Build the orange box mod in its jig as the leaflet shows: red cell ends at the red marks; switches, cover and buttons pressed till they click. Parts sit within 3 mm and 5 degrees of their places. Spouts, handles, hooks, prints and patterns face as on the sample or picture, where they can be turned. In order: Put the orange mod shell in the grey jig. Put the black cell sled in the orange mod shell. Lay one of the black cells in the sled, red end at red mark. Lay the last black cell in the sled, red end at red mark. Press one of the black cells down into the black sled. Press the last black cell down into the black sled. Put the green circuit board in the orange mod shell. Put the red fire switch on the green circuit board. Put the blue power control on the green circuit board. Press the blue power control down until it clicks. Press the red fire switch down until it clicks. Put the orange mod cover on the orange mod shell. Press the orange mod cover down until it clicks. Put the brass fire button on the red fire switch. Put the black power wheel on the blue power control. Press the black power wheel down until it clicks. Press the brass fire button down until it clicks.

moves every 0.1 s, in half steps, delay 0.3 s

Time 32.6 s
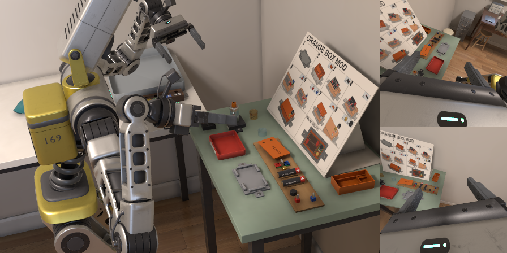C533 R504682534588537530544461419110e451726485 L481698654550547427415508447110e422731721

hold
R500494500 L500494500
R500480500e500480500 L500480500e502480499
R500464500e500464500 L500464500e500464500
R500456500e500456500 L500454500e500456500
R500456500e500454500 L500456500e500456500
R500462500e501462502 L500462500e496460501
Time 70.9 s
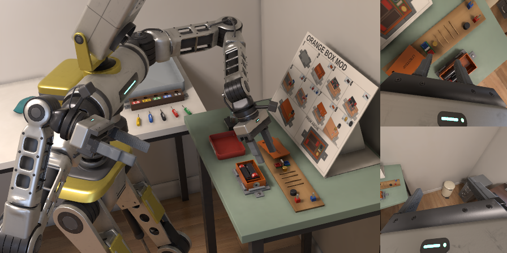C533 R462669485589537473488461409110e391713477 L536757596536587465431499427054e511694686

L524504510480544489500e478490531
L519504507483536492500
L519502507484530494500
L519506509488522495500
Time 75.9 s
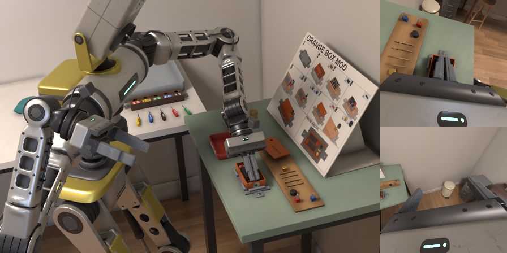C533 R462669485589537473488461409110e391713477 L524764578518567428403500476004e509704686

hold
hold
L500484500
L505468496
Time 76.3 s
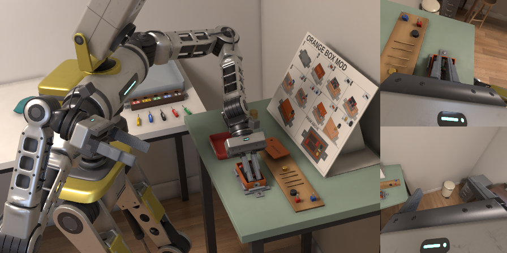C533 R462669485589537473488461409110e391713477 L524764578518567428403500475013e510704686

L529462479
L554468458502500499519
L571480442e534468436
L578490438
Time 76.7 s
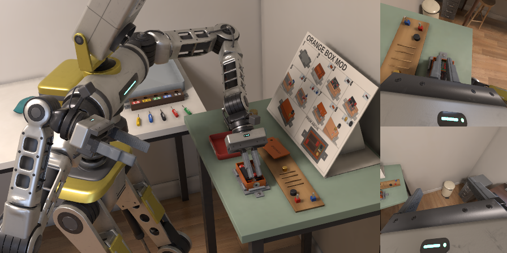C533 R462669485589537472488461409110e391713477 L527758576518567428403500475013e511700685

L579498440
L570504447
L552510462
L533512476
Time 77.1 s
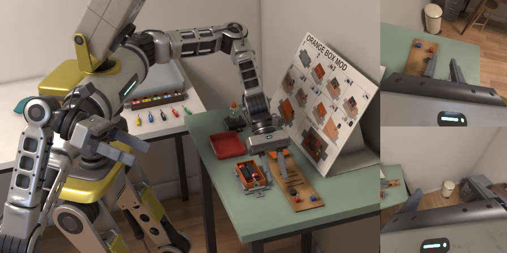C533 R462669485589537472488461409110e391713477 L543755563518568429403500476032e518695669

L516508489
hold
hold
hold
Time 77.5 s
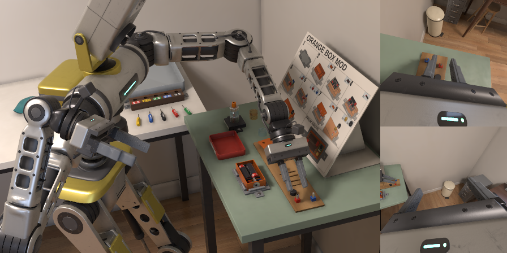C533 R462669485589537472488461409110e391713477 L552757557518568429403500476032e519697661

L499512502501500502482
L499522502
L500526500
L500524500
L500514500
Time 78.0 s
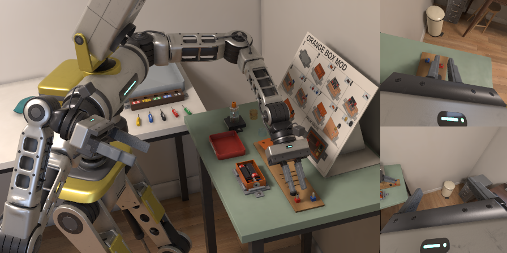C533 R462669485589537473488461409110e391713477 L551760558517568429403499476014e519698661

L498506501
hold
L500500500
hold
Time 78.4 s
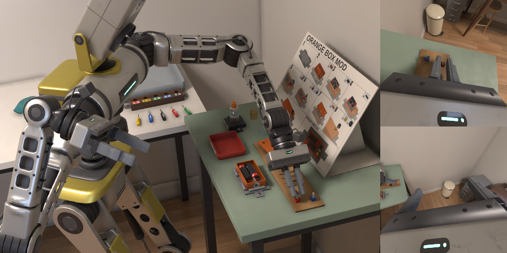C533 R462669485589537473488461409110e391713477 L551763558518568429403499475014e519700660

L500500500500500500486
L500500500
hold
hold
hold
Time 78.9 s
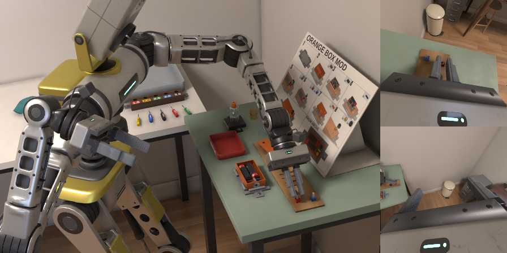C533 R462669485589537473488461409110e391713477 L551763558518568429403499475005e519700660

hold
L497486503
L492470509
L472464525500502500500e499468532
L448468544
L434474554500504500500
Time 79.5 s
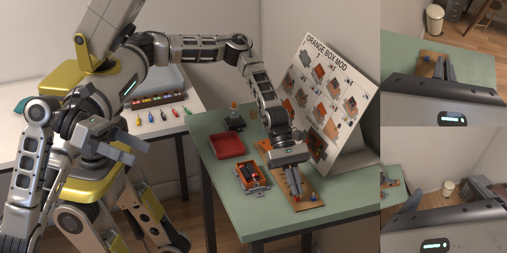C533 R462669485589537473488461409110e391713477 L550760558518568429403499475005e519699662

L431480557
L430488559
L428494560501504502500
L432498555
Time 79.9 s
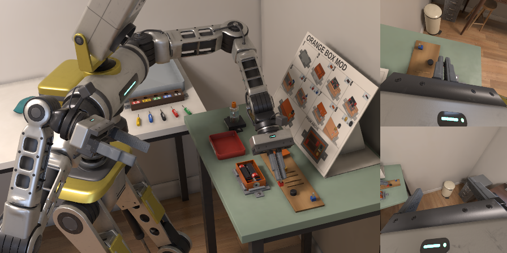C533 R462669485589537473488461409110e391713477 L537754570516568429403500477005e516694676

L443502547e471504550
L460506534500502500500e478500533
L474508520
L488506510
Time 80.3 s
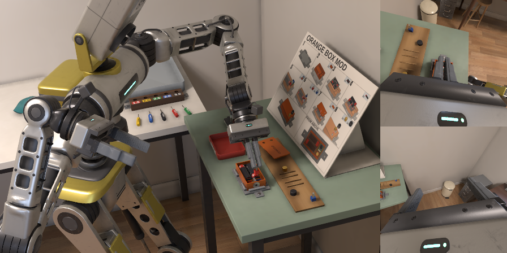C533 R462669485589537473488461409110e391713477 L523753582515568428402499479005e509695690

L497502503
hold
hold
L502500487
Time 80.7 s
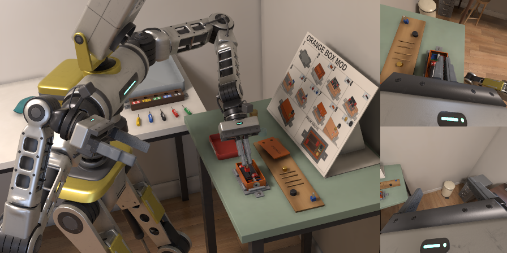C533 R462669485589537473488461409110e391714477 L519754585514568428402499480005e507695693

L506502476
L508508469
L506514469
L505522480
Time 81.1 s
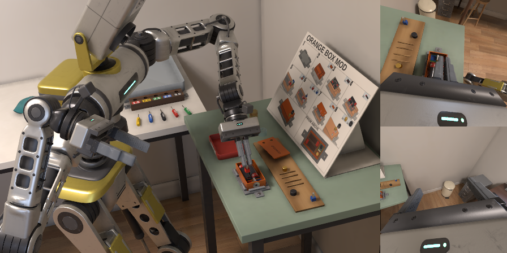C533 R462669485589537473488461409110e391713477 L520754582514568428402499480005e508696690

L502526493
L500522500
L498514501
L500508500
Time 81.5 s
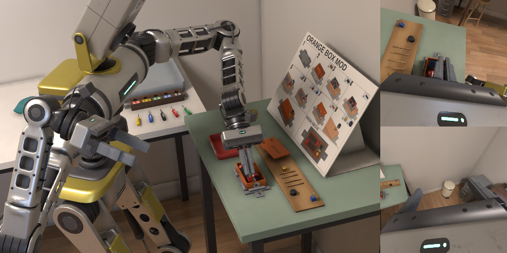C533 R462669485589537473488461409110e391713477 L521759577514568428402499480005e511700686

hold
L501502502502500499500
hold
hold
L500502500500500500510
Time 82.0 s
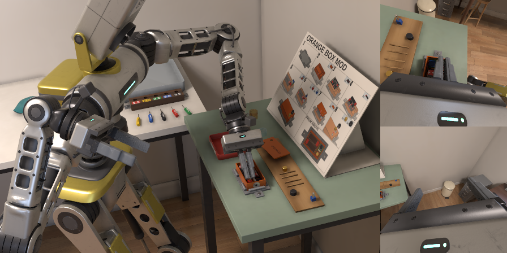C533 R462669485589537473488461409110e391713477 L521760577514568428402500480005e510701685

L500502500500500500509
hold
hold
hold
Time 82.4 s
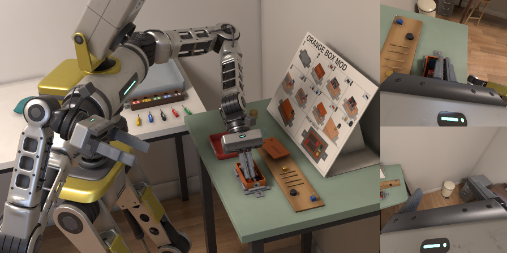C533 R462669485589537473488461409110e391714477 L521761577515568428402500480015e510701685

hold
L500488500
L505476496
L533474484e514470484
L564478469500498500518e523466464
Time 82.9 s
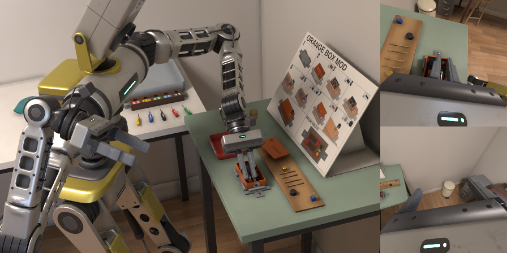C533 R462669485589537473488461409110e391713477 L521760577515568428402500480014e510701686

L584484459498496501500e526470451
L589492456498496501500
L593498455
L594504457499498498500
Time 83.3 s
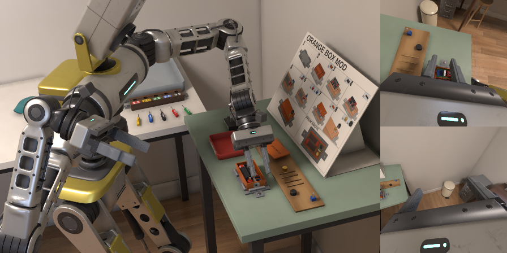C533 R462669485589537472488461409110e391713477 L533755572515568428402499478032e515694679

L588508458498496499500
L577510464
L557512473
L535510484
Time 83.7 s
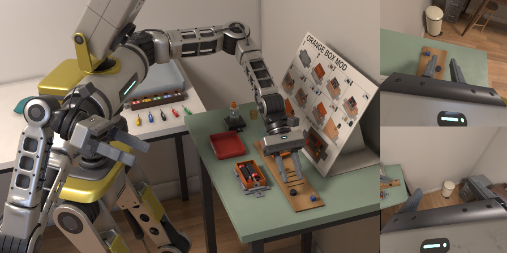C533 R462669485589537472488461409110e391713477 L553756562517567428403500476032e519695665

L517506493
hold
hold
hold
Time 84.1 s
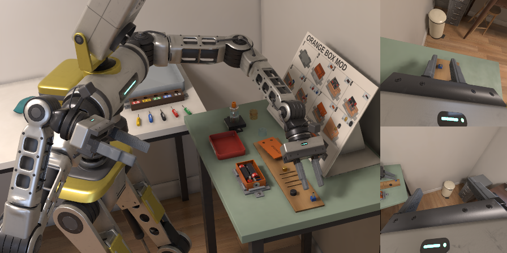C533 R462669485589537472488461409110e391713477 L562757558517567428403500476032e519700658

L501510502499498498482
L499522502
L498526501
L500524500
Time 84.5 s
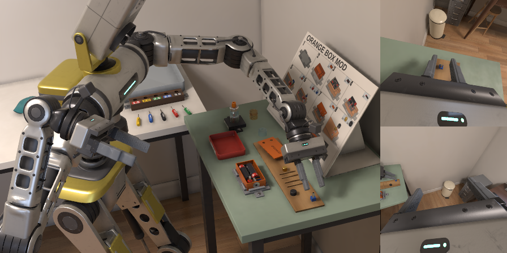C533 R462669485589537473488461409110e391713477 L562758558519567428403500475027e519701658

L498516501
hold
hold
L500500500500500500486
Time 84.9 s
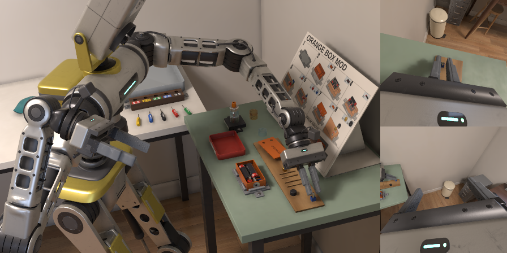C533 R462669485589537473488461409110e391713477 L562763558519567428403500475014e519703658

hold
hold
hold
hold
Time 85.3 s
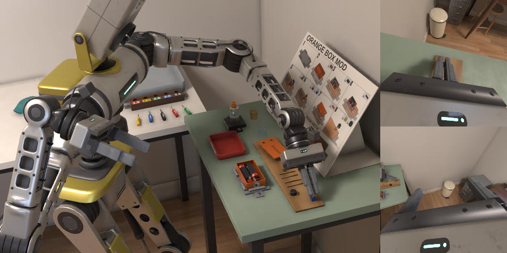C533 R462669485589537473488461409110e391713477 L562763558519567428403500475005e519703658

hold
L499486502
L492472509
L472466527
L450468543
L436472553e490448567
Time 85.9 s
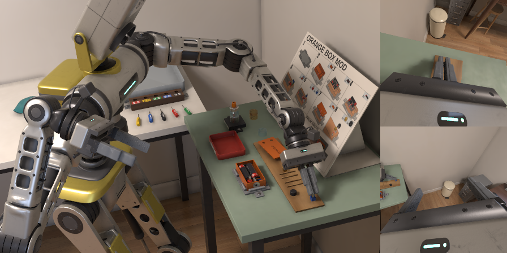C533 R462669485589537473488461409110e391713477 L562761558519567428403501475005e519701659

L431482559e483460571
L430488559
L430492559
L434498554
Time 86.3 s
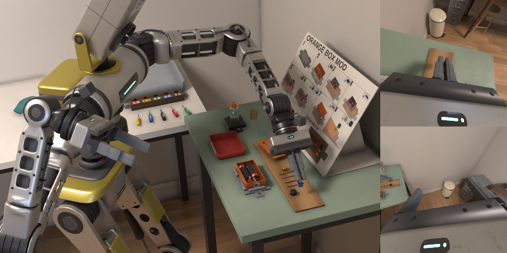C533 R462670485589537473488461409110e391713477 L550754568519566428403501475005e517691674

L443504547
L460506534
L475506522
L488504510
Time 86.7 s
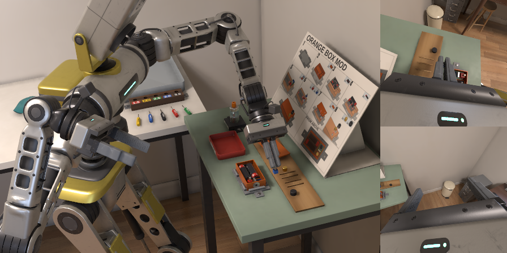C533 R462669485589537473488461409110e391713476 L535753581519566428403501475005e510692688

hold
hold
L495502489
L490502478
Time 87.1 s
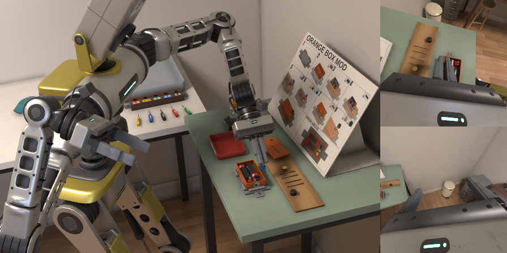C533 R462669485589537473488461409110e391713476 L531754585519567428403500475005e508693691

L486508473e513508480
L484514473500502500500
L489522482
L496524495
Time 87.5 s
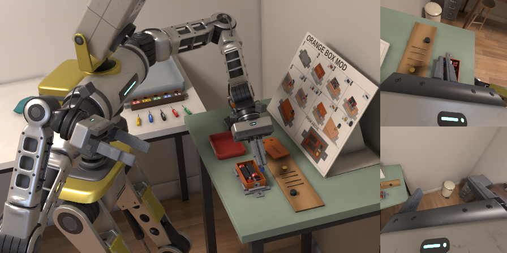C533 R462669485589537473488461409110e391713477 L529754582519567428403500475005e510695688

L500522500
L502516499
L500508500
hold
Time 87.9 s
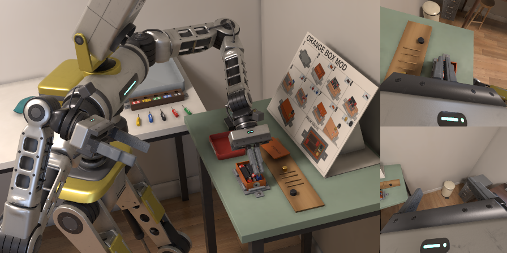C533 R462669485589537473488461409110e391713477 L527759579518567428403500476005e511698686

hold
L501504502501500502510
L500504500501500502509
hold
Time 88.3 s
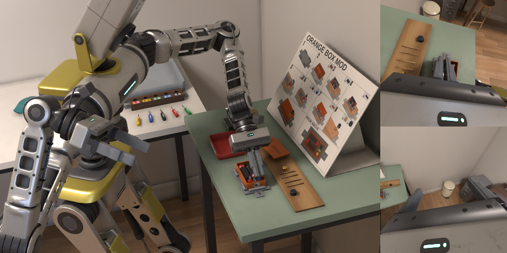C533 R462669485589537473488461409110e391713477 L527760579518566427403501476005e510699686

L500498500
hold
hold
hold
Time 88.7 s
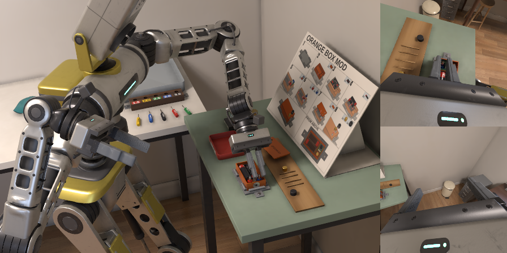C533 R462669485589537473488461409110e391713477 L527761579518567428403500476014e511699686

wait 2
L500488500
L500476500502500499500
L502480499513500502500
L500492500524500506486
L500500500529500506500
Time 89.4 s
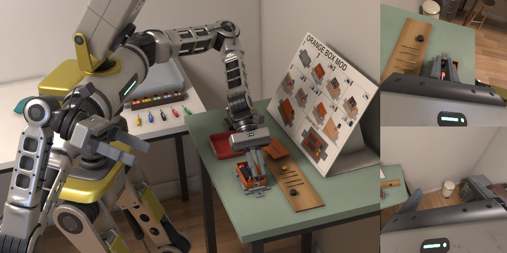C533 R462669485589537473488461409110e391713477 L527759579518567428403500476014e511697686

L501500502531500508500e523460456
L503500503533500507500
L501502504533500507500
L501504504531500508500
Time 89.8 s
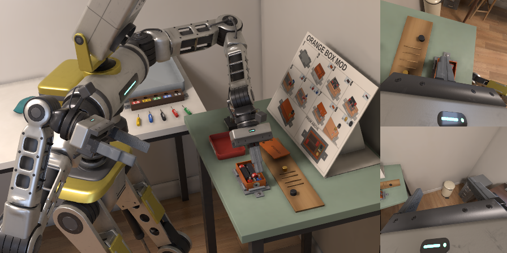C533 R462669485589537472488461409110e391713477 L527757579515579441403500476000e515689678

L501502504531500508500
L501502504533500507500
L501504502533500507500
L501506502531500508500
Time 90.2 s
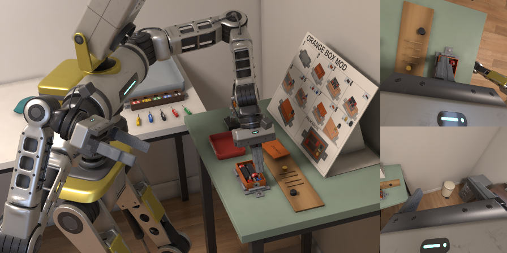C533 R462669485589537472488461409110e391713477 L528758580509592462403500476000e518684667

L501506504531500508500
L501506504529500506500
L501508502522500504500
L499520502511500503500e500502471
